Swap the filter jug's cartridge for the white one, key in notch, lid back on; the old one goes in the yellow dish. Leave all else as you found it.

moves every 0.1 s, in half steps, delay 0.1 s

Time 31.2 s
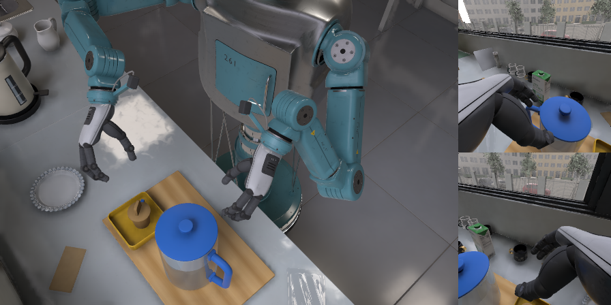C554 R443689377545579458431500428060t515509625i521584625m504584626e409661481 L506687358438578497494499600060t515491624i521416626m504416625e575710381

L517492510e528480488
L505498503e509492496
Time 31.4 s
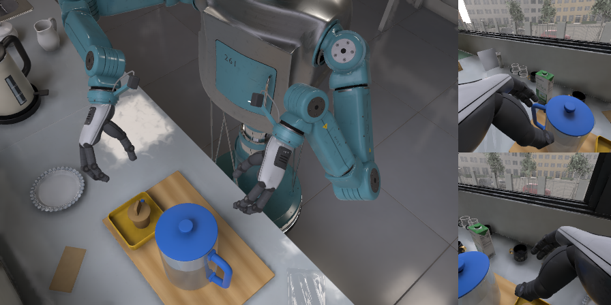C554 R444689377545579458431500428060t515509625i521584625m504584626e409661481 L510685360438578497494498600060t515491624i521416626m504416625e581706379

Le500498500
hold
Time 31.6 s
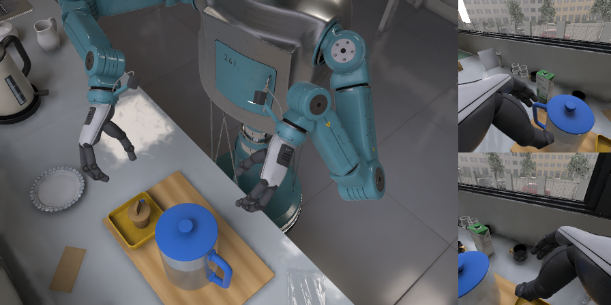C554 R443689377545579458431500428060t515509625i521584625m504584626e409662481 L511685361438578498494498600060t515491624i521416626m504416625e582705378

hold
hold
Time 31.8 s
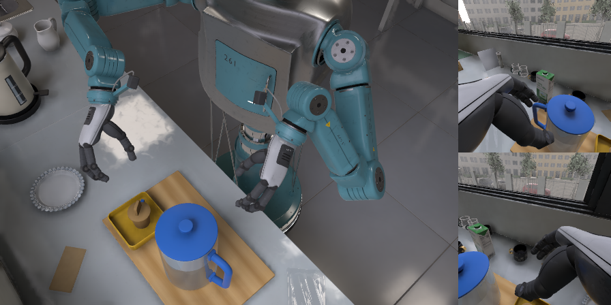C554 R443689377545579458431500428060t515509625i521584625m504584626e409661481 L511685361438579498494498600060t515491624i521416626m504416625e582705378

L500500500
hold
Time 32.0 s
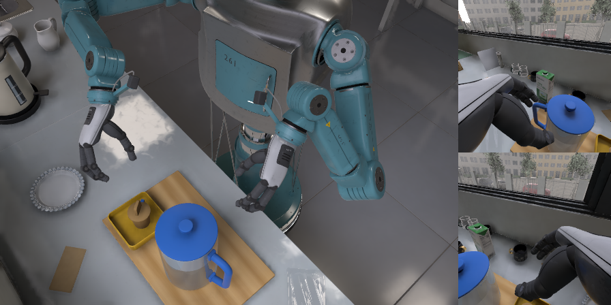C554 R443689377545579458431500428060t515509625i521584625m504584626e409661481 L511685361438579498494498600060t515491624i521416626m504416625e582705378

hold
hold
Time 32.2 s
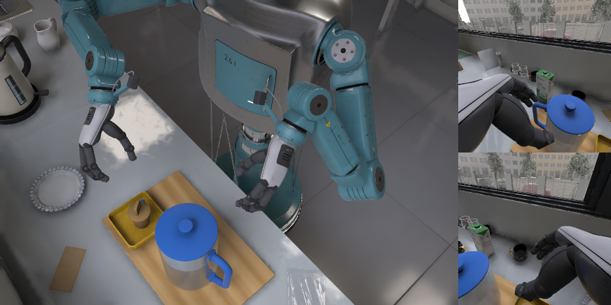C554 R443689377545579458431500428060t515509625i521584625m504584626e409661481 L511685361438579498494498600060t515491624i521416626m504416625e582705378

hold
hold
